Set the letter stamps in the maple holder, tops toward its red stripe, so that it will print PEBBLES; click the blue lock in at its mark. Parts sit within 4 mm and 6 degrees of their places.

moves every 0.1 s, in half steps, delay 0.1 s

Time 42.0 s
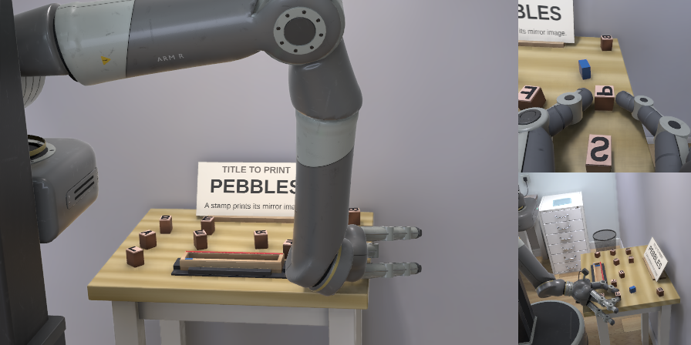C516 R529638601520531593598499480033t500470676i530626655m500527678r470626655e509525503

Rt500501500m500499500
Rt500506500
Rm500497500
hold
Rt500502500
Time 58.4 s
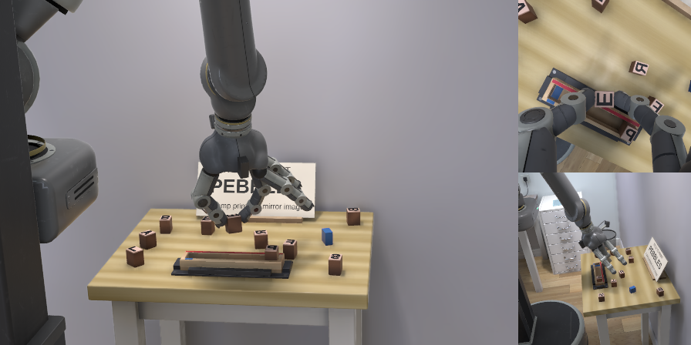C516 R483622604492594533593495536019t500477676i530626655m500520678r470626655e474469537

R527500480506438504500
R525500478506438506500
R523502479506438508500
R525504479506440508500
R525504481505442510500
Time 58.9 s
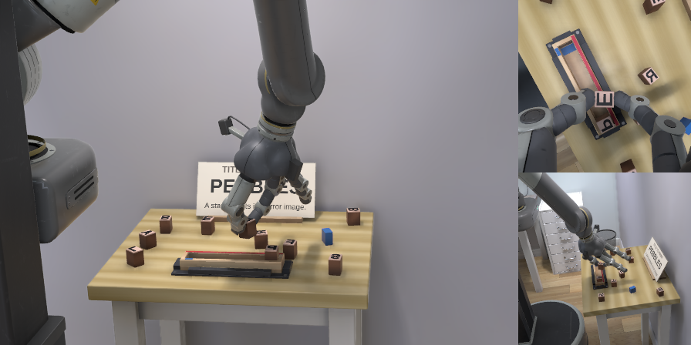C516 R490622598470592526557495582019t500477676i530626655m500520678r470626655e490482520

R521506485503448510500
R517510487502456508500
R511510491502470506500
R504506494500484502500
R502502498500492500500
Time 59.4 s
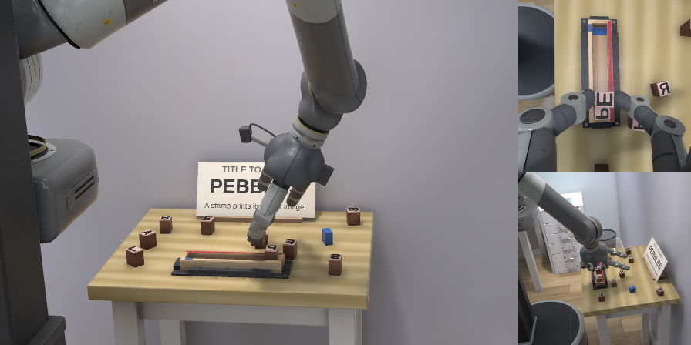C516 R494624594455588514520495598019t500477676i530626655m500520678r470626655e498494518

hold
hold
hold
R498506500
R498512502500498500500
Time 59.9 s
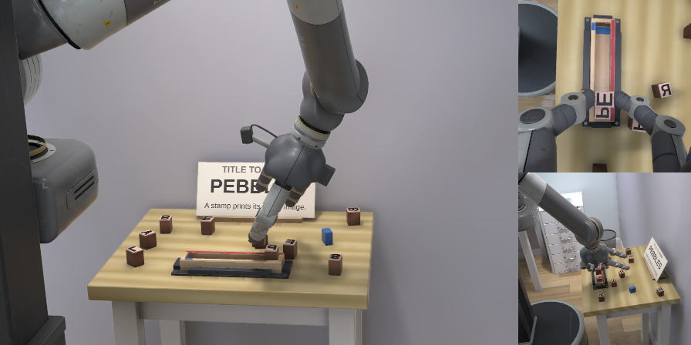C516 R495624594455588513518495598019t500477676i530626655m500520678r470626655e498495519

R500514500
R502516500
R502516498
R502514500
R502512500
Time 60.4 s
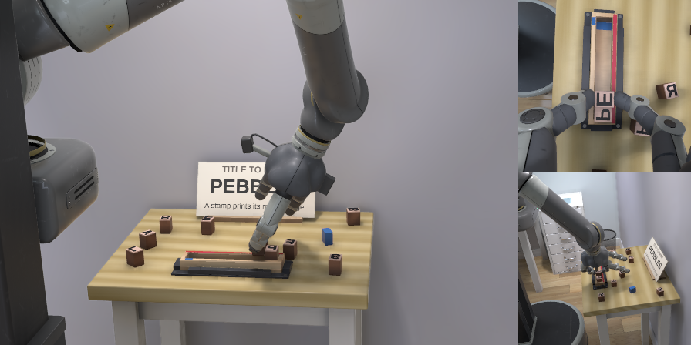C516 R495628594454588512517495598019t500477676i530626655m500520678r470626655e500498520

R500512500
R500512500
R500510500
R500510500
R500510500
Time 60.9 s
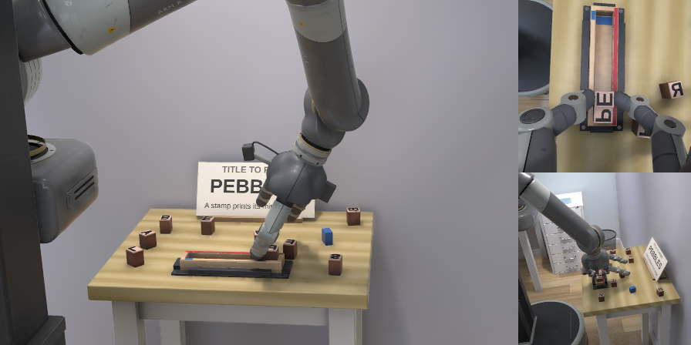C516 R495632594454588512517495598019t500477676i530626655m500520678r470626655e501500521

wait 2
Rt500501500m500498500
Rm500497500
Rt500493500m500505500
Rt500489499m500510499
Rt500486498m500508498
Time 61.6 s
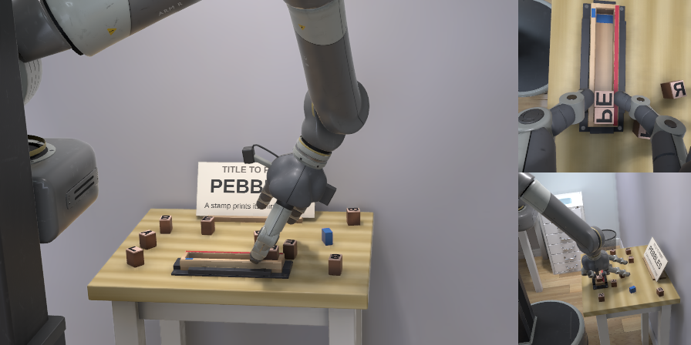C516 R495632594454588512517495598025t500474676i530626655m500522678r470626655e501501521

Rt500495499m500505499
Rt500502500m500500501
Rt500506501m500498501
hold
hold
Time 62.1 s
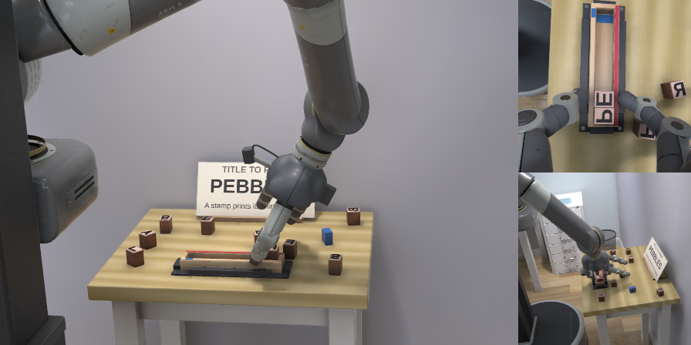C516 R495633594454588512517495598035t500469676i530626655m500527678r470626655e501501521

hold
Rt500501500
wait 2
R500492500
R500484500
R498474500500502500500
R496470502500504500500
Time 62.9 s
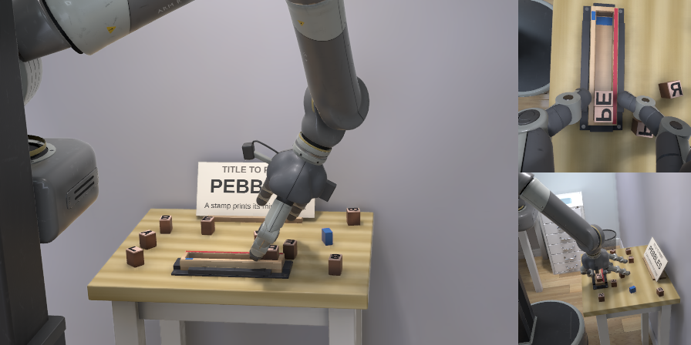C516 R495630594454588512517495598032t500471676i530626655m500527678r470626655e501499521

R494472506500512502500
R487478511500522502500
R481490519500536502500
R474496524502548502500
R468500528502556504500e491482477
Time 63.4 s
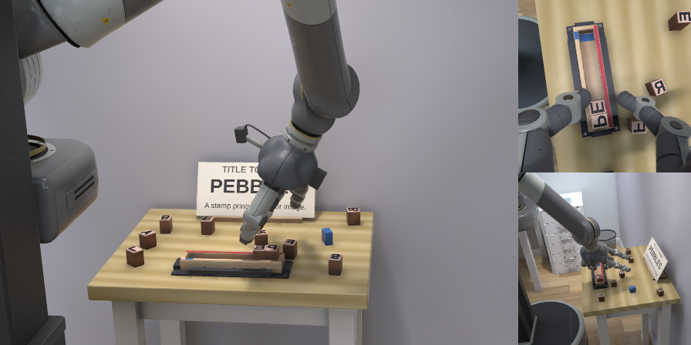C516 R491625597457588522539496592032t500471676i530626655m500527678r470626655e498493518

R466500530504560504500
R464500530504562502500
R464500532504562502500
R462500532504560502500
R462500534504560502500
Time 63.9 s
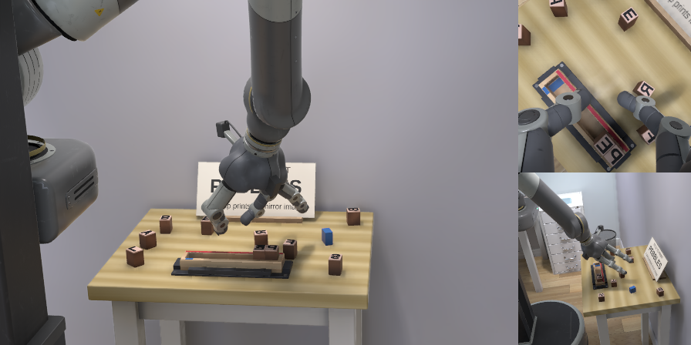C516 R482625606474586544583496556032t500471676i530626655m500527678r470626655e494487516

R462500534504562500500
R462500534504562500500
R462500534506560500500
R462500536506560498500
R462500536504560498500
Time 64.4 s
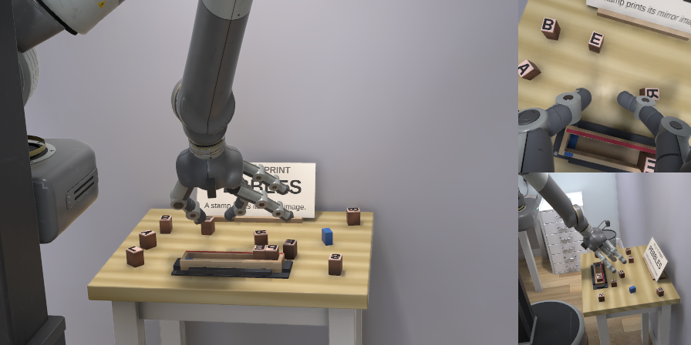C516 R472625617506583555600496494032t500471676i530626655m500527678r470626655e489484530

R460502536502560498500
R460502538504560498500
R460500540504560498500
R462500540502560498500
R461500542502560496500e435518610
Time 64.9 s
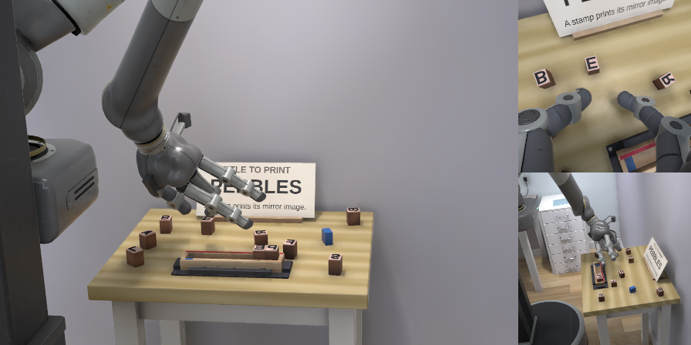C516 R464625625533582546584497445032t500471676i530626655m500526678r470626655e483487551

R461500542502560496500e430522604
R461502542502560496500e422524597
R461500544500560496500e419526587
R461500544500560496500e419530579
R463504544500560496500e424536571
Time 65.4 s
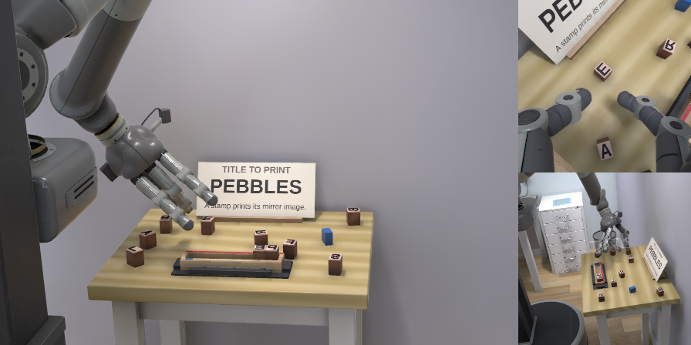C516 R453625637558580518535496406032t500471676i530626655m500526678r470626655e460494581

R465508542500558496500e428542564
R470512536500550496500e439542552
R476512529500538498500e454538539
R485510517500524498500e472528524
R494508508500512498500
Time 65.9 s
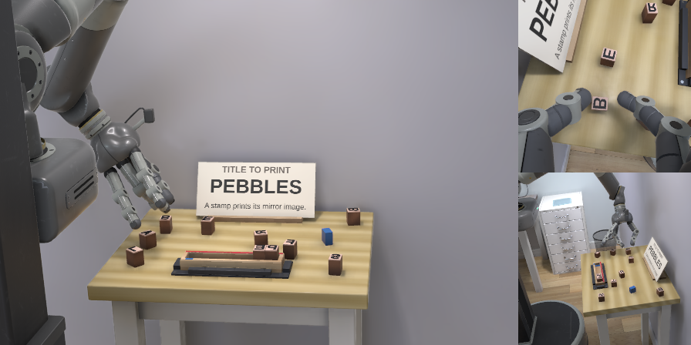C516 R446627645562578492493496400032t500471676i530626655m500526678r470626655e445504594

R498504504500504500500
hold
hold
hold
R500506500
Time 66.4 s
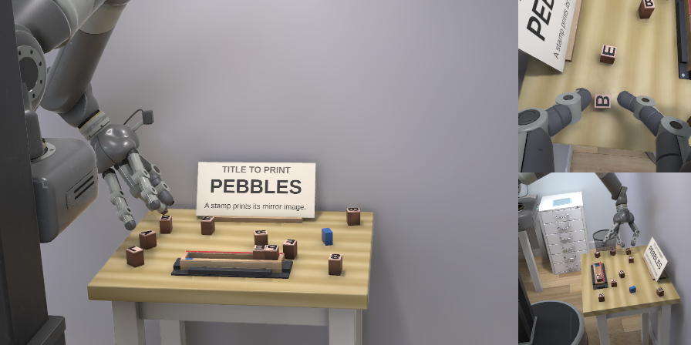C516 R446628645562578491491495400032t500471676i530626655m500526678r470626655e445505595

R500514500
R502522500
R502524500
R500522500
R500520500
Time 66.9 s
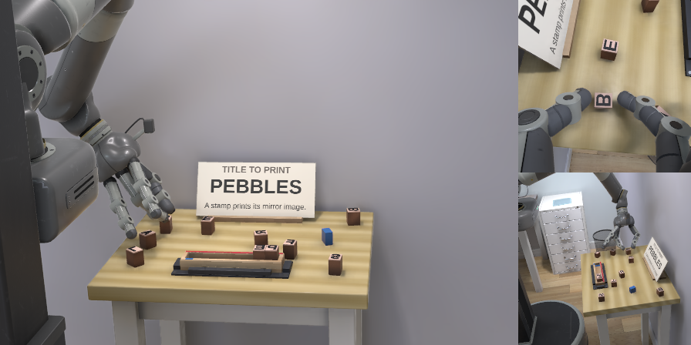C516 R446633645562578491491495400032t500471676i530626655m500526678r470626655e445508596

R500516500
R500512500
hold
hold
hold
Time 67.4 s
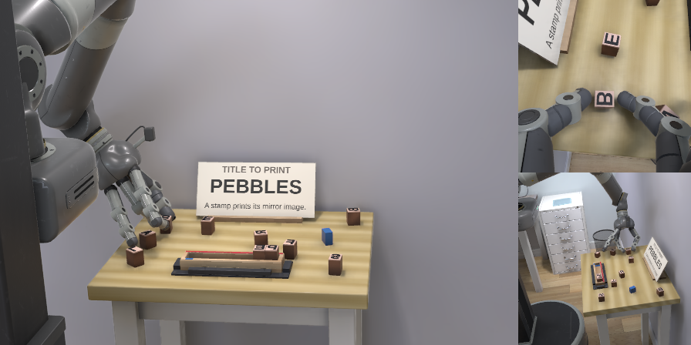C516 R446636645562578491492495400032t500471676i530626655m500526678r470626655e444510597

Rt500506500m500492500
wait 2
Rt500503500
Rt500504499m500496499
Rt500505499m500494499
Rt500506499m500492498
Rt500507498m500490497
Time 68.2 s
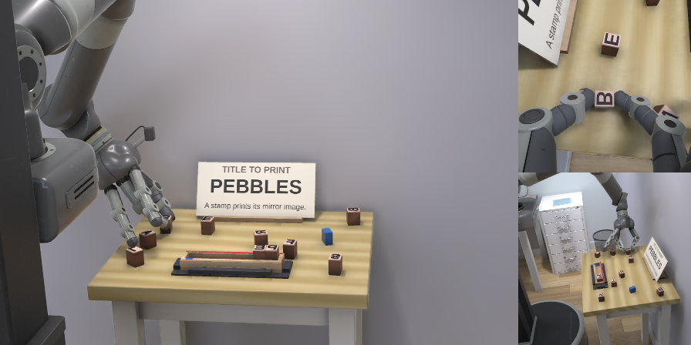C516 R446636645562578491492496400021t500476676i530626655m500520679r470626655e444510597

Rt500507498m500489497
Rt500507497m500487496
hold
hold
R500492500
R502480498500496500500
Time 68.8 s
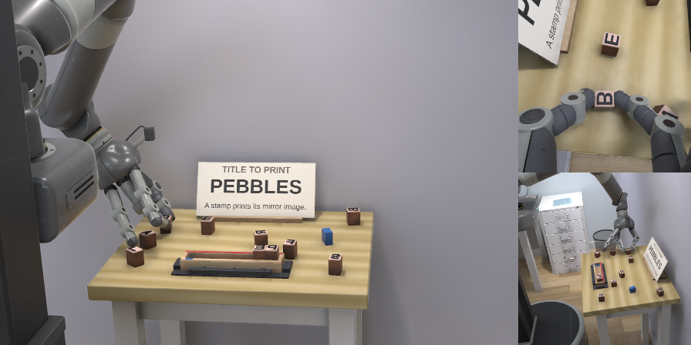C516 R446636645562578491492495400019t500477676i530626655m500520679r470626655e444510597

R507466490500486500500e517466481
R513458481500474500500e530452468
R522456473500462500500e539442456
R524458467500452500500e547438445
R528468462500444500500e556442437
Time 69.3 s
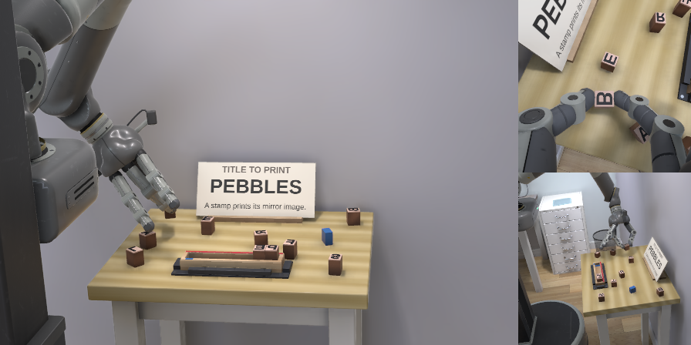C516 R450626641563578506515496401019t500477676i530626655m500520679r470626655e450500590

R531482458500442500500e562454434
R530492460500442500500e566466432
R530498462500442500500e570474428
R532500462500440500500e573480420
R532500462500440502500e576484408
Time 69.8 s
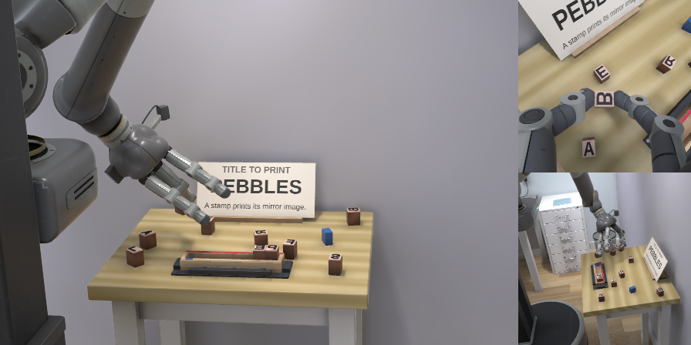C516 R457622631550578539566495425019t500477676i530626655m500519679r470626655e467488572

R532500462502442502500
R534500464502442500500
R534500466500442500500
R534500468500444502500
R536500466502444502500
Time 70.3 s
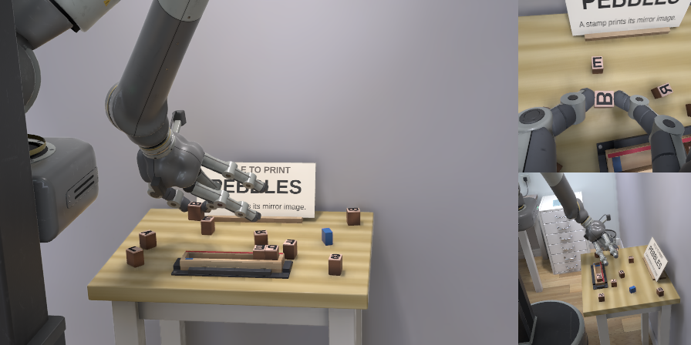C516 R465622621522578559596495471019t500477676i530626655m500519679r470626655e484484546

R536500466502442502500
R538500468500442502500
R540500468500442500500
R540502468500440500500
R540502468500442502500
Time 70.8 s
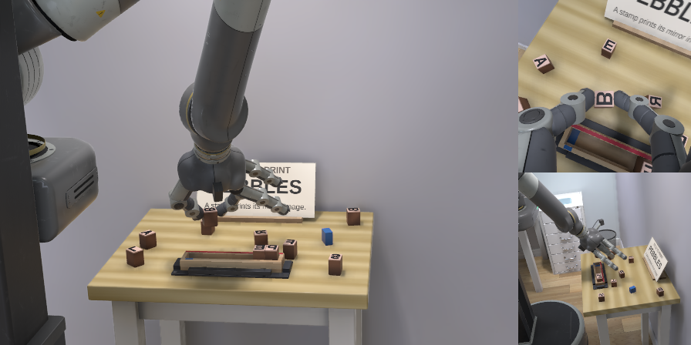C516 R473622612487578561596495526019t500477676i530626655m500519679r470626655e494487515

R540500470500444502500
R540500472502442502500
R538500474502442502500e524568465
R538500474500442502500e520554501
R534502476498442500500e519546521
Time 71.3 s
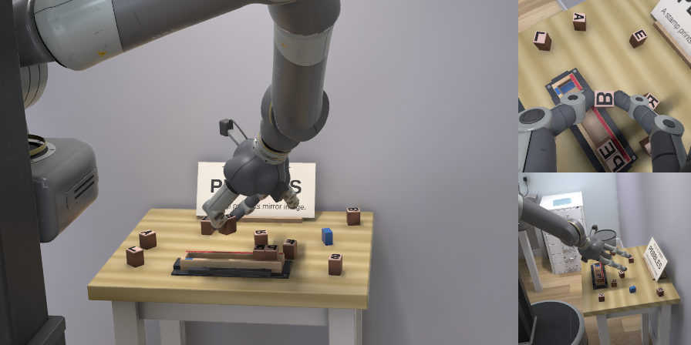C516 R482622602456578545568496573019t500477676i530626655m500519679r470626655e503506494

R534504476500442500500e516536533
R529506478500446502500e513526545
R525508483498454502500e511522549
R517508491498468500500
R510506497500480500500
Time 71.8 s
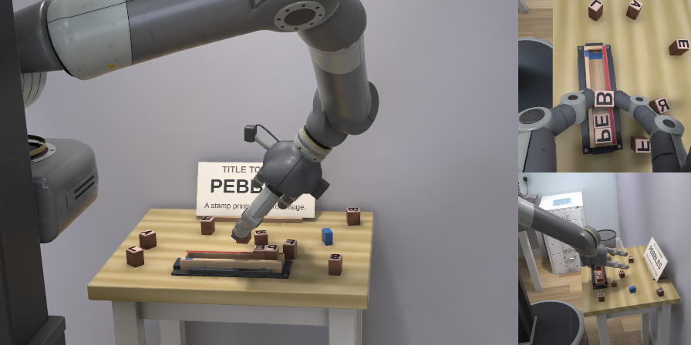C516 R489624595440578519525496597019t500477676i530626655m500519679r470626655e507515502

R504504498500490500500
R502502500
hold
hold
R500506502
R500512502500502500500
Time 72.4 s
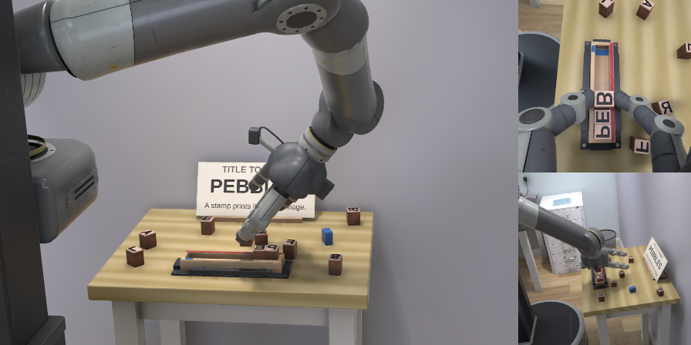C516 R490624594439578515519496598019t500477676i530626655m500519679r470626655e507517505

R500516502
R502516500500502500500
R502514500
R502514500
R502514500
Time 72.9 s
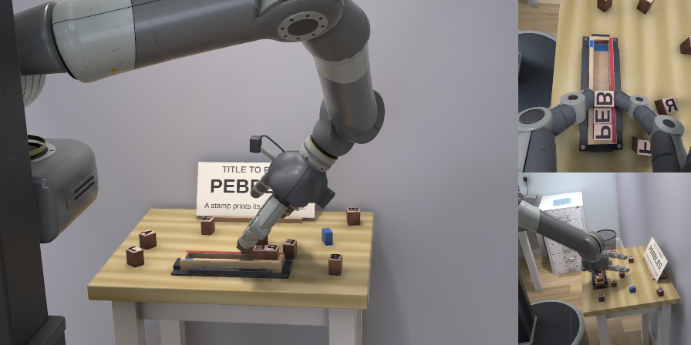C516 R490628595439577516520496598019t500477676i530626655m500519679r470626655e508519506

R500512500
R500510500
R500512500
R500512500
R500508500
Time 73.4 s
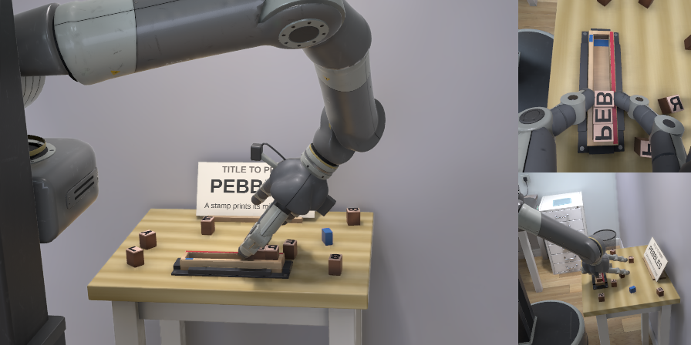C516 R490632595439577516520496598019t500477676i530626655m500519679r470626655e508521507

R500504500
hold
hold
Rt500492500m500508500
Rt500487500m500510500
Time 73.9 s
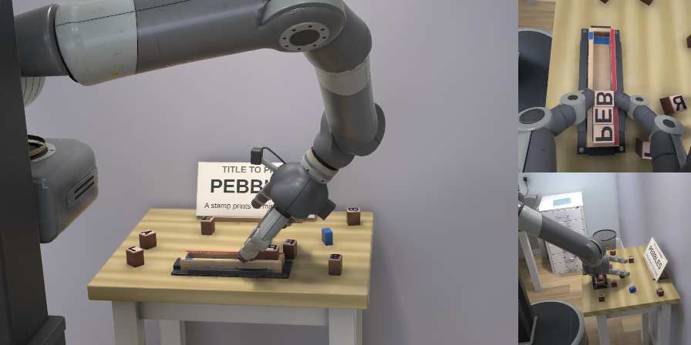C516 R490633595439577516520496598020t500477676i530626655m500520679r470626655e509522507

Rt500483499m500510499
Rt500493500m500506500
Rt500502500m500500499
Rt500507500m500498500
Rt500507500m500497500
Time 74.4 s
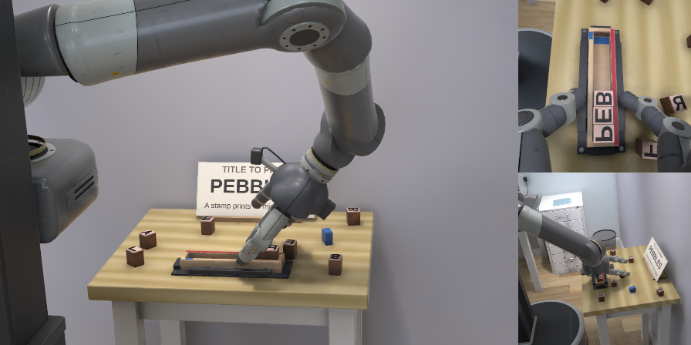C516 R490633595439578516520496598040t500465676i530626655m500529678r470626655e509522507

hold
hold
hold
hold
R500492500
R500484500
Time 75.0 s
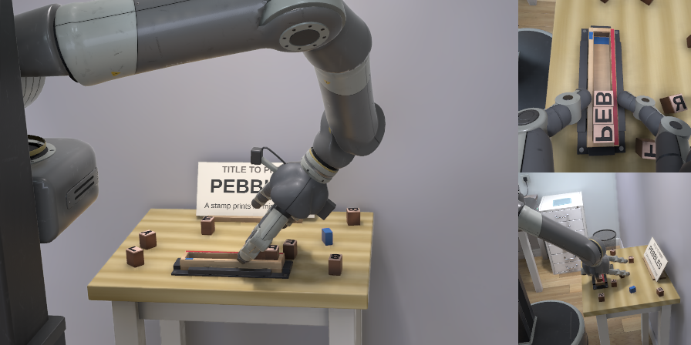C516 R490633595439577516520496598032t500471676i530626655m500526678r470626655e509522507

R500474502
R502470504500504500500
R515472515500512500500
R528478528500522502500e501502490
R543488545500534502500e503514490
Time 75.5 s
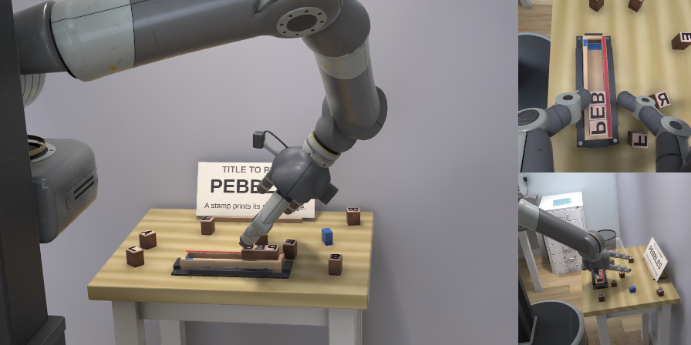C516 R493626597440578520526496596032t500471676i530626655m500526678r470626655e508518506

R557498558502546502500
R568500566502554502500
R572500570502558502500
R572502574504560502500
R571502576504562500500
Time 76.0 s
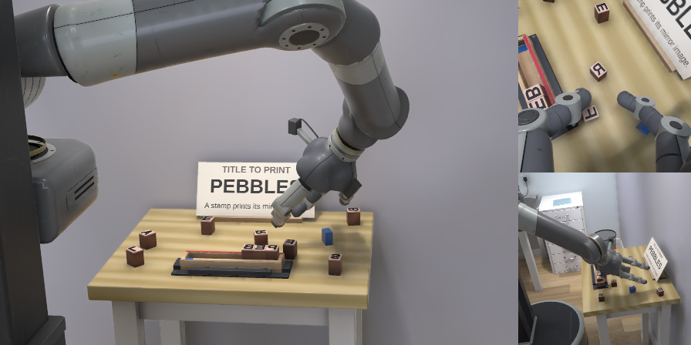C516 R510625615453576545567497574032t500471676i530626655m500526678r470626655e508521505

R571500576504562500500
R569500576504560500500
R567504576504560500500
R566506574504558498500
R556510564504550498500
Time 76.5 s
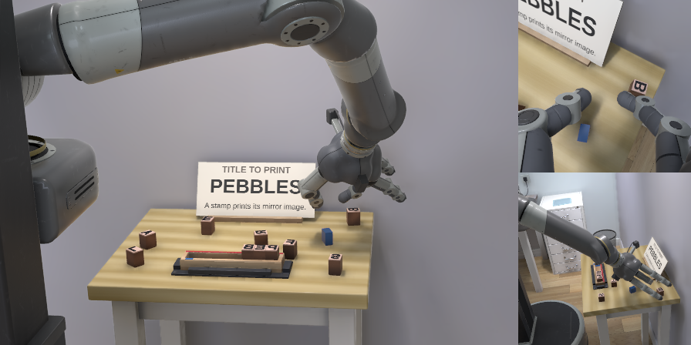C516 R530626636484574565596498527032t500471676i530626655m500526678r470626655e508521513

R545512553502540498500
R532510534502528496500
R517506519502516496500
hold
hold
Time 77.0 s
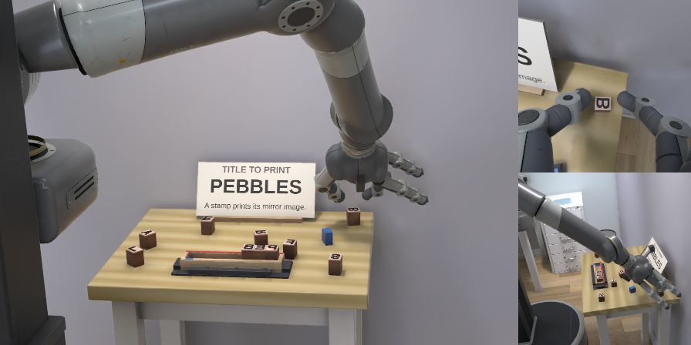C516 R540628646503573568600497500032t500471676i530626655m500526678r470626655e507519526

hold
hold
hold
R500508500
R500516500
R500522498
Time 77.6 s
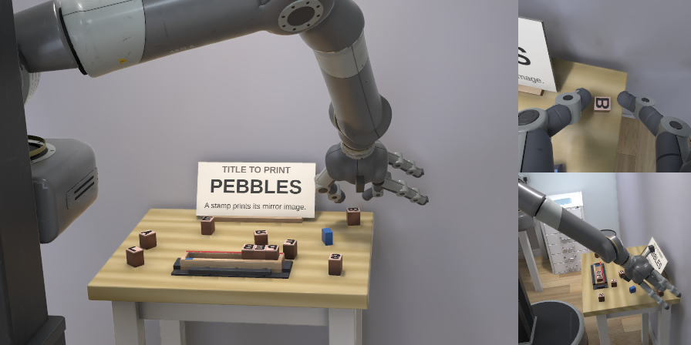C516 R540629646503573568600496500032t500471676i530626655m500526678r470626655e507519526

R500522498
R500522500
R500522500
R500516500
R500510500
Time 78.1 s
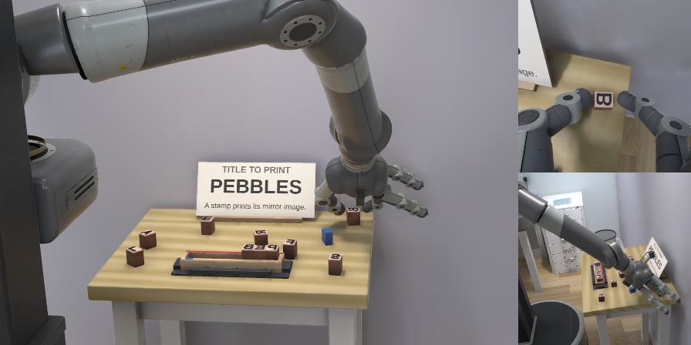C516 R539635646503573568600496500032t500471676i530626655m500526678r470626655e508524526

hold
hold
hold
Rt500506500m500492500
hold
hold
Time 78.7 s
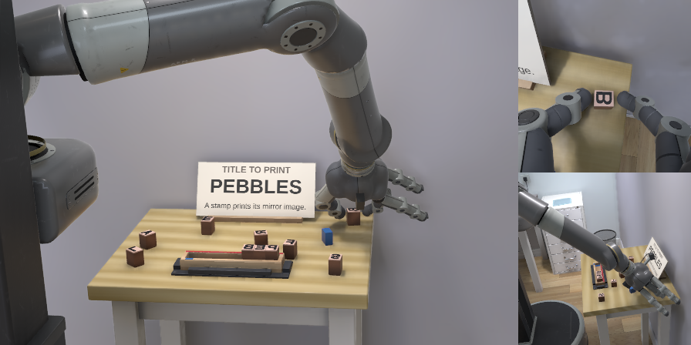C516 R540636646503573568600496500029t500472676i530626655m500525678r470626655e508525527

hold
Rt500504500m500496499
Rt500506500m500494498
Rt500507500m500492498
Rt500507499m500490497
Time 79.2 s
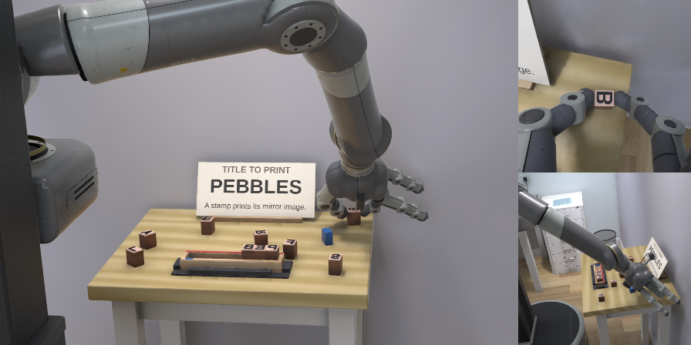C516 R540636646503573568600496500021t500476676i530626655m500521679r470626655e508525527

Rm500488496
Rt500506497m500486495
hold
hold
R498492498500502500500
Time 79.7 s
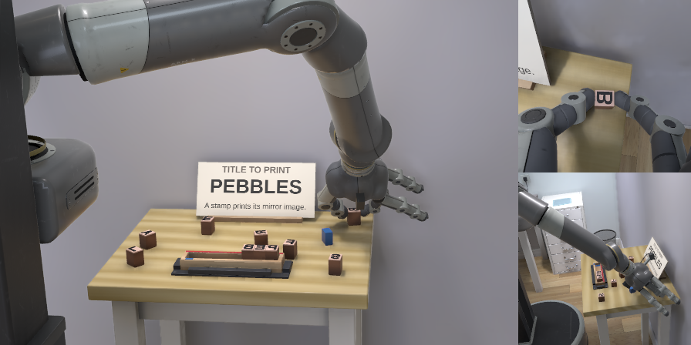C516 R540636646503573568600496500020t500477676i530626655m500520679r470626655e508525527

R494480496500504500500
R485466487500512500500
R471458478500522500500
R456456467498534500500
R446458459498542500500
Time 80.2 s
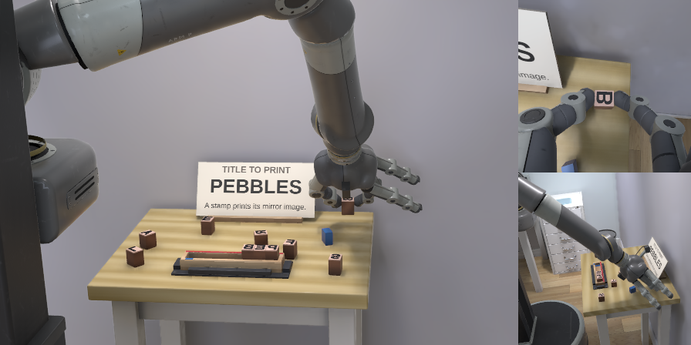C516 R535629643512573568599496487020t500477676i530626655m500520678r470626655e505514526

R439468452500548500500e430386558
R435482446500552500500e426404570
R435490446498554500500e427428574
R435498446498556500500e432450572
R433502446498558500500e435466572
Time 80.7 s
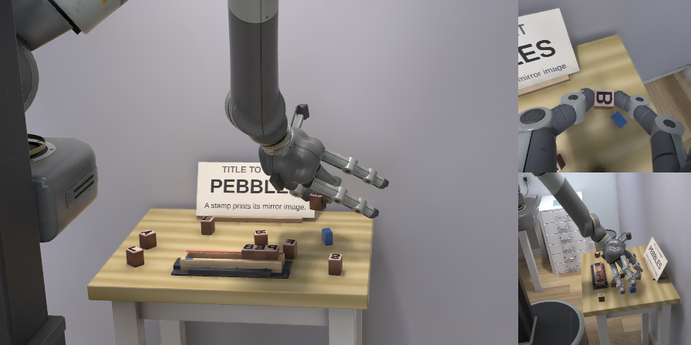C516 R519622628541573555582497443019t500477676i530626655m500520678r470626655e488487541

R431502446498558500500
R431500448498556500500
R433502448496556500500
R433502448496558500500
R431502450498558500500e446502561
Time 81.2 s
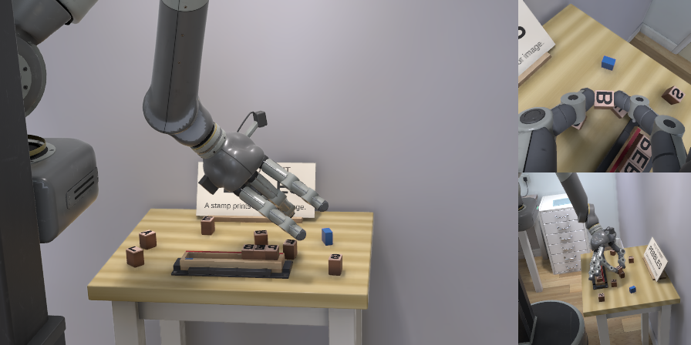C516 R501622613563573526541497409019t500477676i530626655m500520678r470626655e472480558

R433504450498558500500e451508555
R437508452498556500500e455512551
R442510458498548500500e461514542
R452510467498538500500e472514532
R469508478498526500500
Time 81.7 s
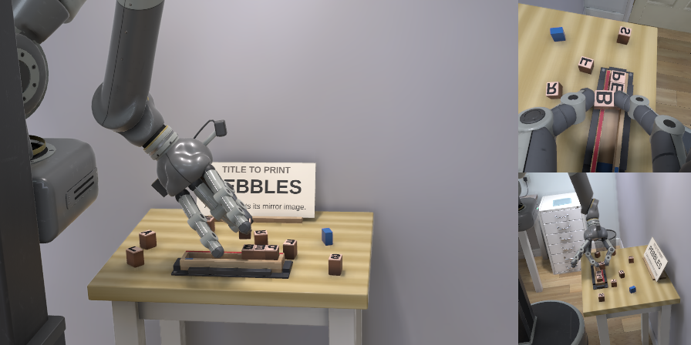C516 R485623599568573493494497400019t500477676i530626655m500520678r470626655e460481571

R485508491498516500500
R494506498
R496502500500502502500
hold
R500500500
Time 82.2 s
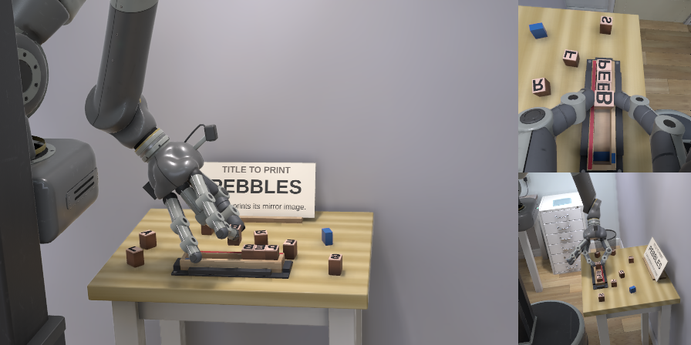C516 R481624596567573486483496402019t500477676i530626655m500520678r470626655e457483574

R500502500
R500506498
R498512498
R500514498500502500500
R502514500
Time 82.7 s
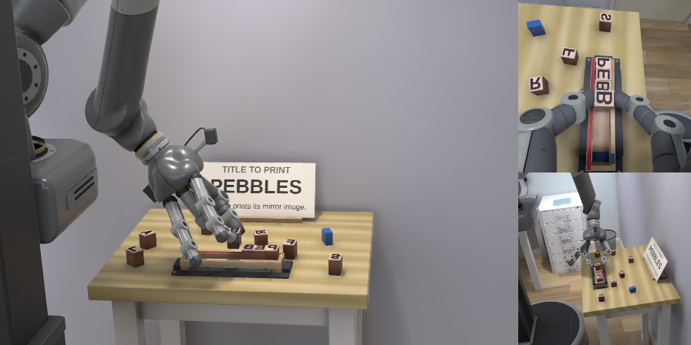C516 R481626596566573485483496402019t500477676i530626655m500520678r470626655e457484575

R504516500
R502516498
R502514498
R500512500
R500512500
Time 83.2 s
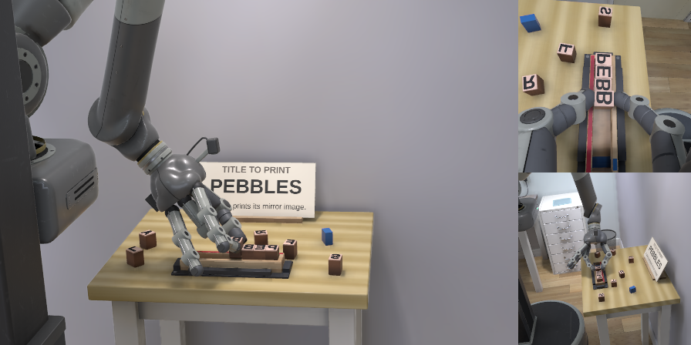C516 R482630596566573485482496402019t500477676i530626655m500520678r470626655e458487577

R500512500
R500510500
R500508500e506510504
Re508506500
hold
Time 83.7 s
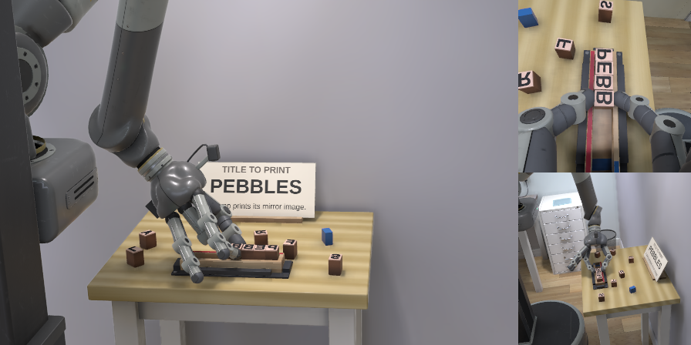C516 R482633596566573485482496402019t500477676i530626655m500520678r470626655e459490579

hold
Rt500493500m500507500
Rt500488500m500511500
Rt500484499m500510499
Rt500493500m500506500
Rt500502500m500499500
